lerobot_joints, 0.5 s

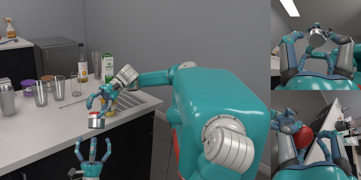R joints 62 35 -43 128 -140 72 -52, 451 9 229, 61 66 -45, 76 -64 10, 50, tips 0 -51 123, 12 0 116, 0 12 116, -44 0 123. L joints 19 3 -15 73 -25 79 -114, 428 71 132, 2 -57 82, -13 81 57, 83, tips 0 48 123, 48 0 123, 0 -48 123, -48 0 123. Torso joints 463. Camera 255 775 647, 3 -92 -39, -100 -5 3
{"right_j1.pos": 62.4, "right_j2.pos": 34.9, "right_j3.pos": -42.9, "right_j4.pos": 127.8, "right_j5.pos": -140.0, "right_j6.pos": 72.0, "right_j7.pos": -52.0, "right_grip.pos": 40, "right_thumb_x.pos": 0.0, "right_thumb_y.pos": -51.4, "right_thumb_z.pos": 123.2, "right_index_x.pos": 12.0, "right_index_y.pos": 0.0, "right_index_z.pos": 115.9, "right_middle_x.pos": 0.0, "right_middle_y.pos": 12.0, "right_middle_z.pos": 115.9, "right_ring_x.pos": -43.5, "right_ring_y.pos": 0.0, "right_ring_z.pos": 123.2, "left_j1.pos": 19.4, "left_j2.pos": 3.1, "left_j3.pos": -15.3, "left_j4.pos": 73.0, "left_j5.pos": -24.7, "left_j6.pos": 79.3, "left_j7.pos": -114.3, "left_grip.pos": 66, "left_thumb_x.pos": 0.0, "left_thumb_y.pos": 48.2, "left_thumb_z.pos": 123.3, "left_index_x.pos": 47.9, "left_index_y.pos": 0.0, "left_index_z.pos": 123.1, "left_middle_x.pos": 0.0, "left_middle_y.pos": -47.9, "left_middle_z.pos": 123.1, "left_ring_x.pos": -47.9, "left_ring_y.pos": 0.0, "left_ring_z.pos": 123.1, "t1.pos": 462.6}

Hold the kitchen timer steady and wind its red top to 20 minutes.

{"right_j1.pos": 62.4, "right_j2.pos": 34.9, "right_j3.pos": -42.9, "right_j4.pos": 127.8, "right_j5.pos": -139.9, "right_j6.pos": 72.0, "right_j7.pos": -51.9, "right_grip.pos": 28, "right_thumb_x.pos": 1.0, "right_thumb_y.pos": -22.4, "right_thumb_z.pos": 118.2, "right_index_x.pos": 11.8, "right_index_y.pos": 0.0, "right_index_z.pos": 115.7, "right_middle_x.pos": 0.0, "right_middle_y.pos": 11.7, "right_middle_z.pos": 115.7, "right_ring_x.pos": -9.5, "right_ring_y.pos": -8.0, "right_ring_z.pos": 112.2, "left_j1.pos": 18.9, "left_j2.pos": 1.0, "left_j3.pos": -16.5, "left_j4.pos": 79.3, "left_j5.pos": -26.1, "left_j6.pos": 72.0, "left_j7.pos": -113.0, "left_grip.pos": 66, "left_thumb_x.pos": 0.0, "left_thumb_y.pos": 48.6, "left_thumb_z.pos": 123.8, "left_index_x.pos": 47.6, "left_index_y.pos": 0.0, "left_index_z.pos": 123.5, "left_middle_x.pos": 0.0, "left_middle_y.pos": -47.6, "left_middle_z.pos": 123.5, "left_ring_x.pos": -47.6, "left_ring_y.pos": 0.0, "left_ring_z.pos": 123.5, "t1.pos": 462.7}
